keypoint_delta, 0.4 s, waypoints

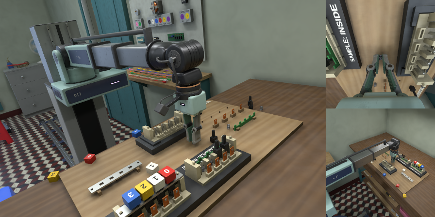R 39 316 525, 0 100 0, -63 0 78, 9. Base. Camera 352, -6 38 92, 99 15 0

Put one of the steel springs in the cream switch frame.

R479461536498499502503499495 B500500500
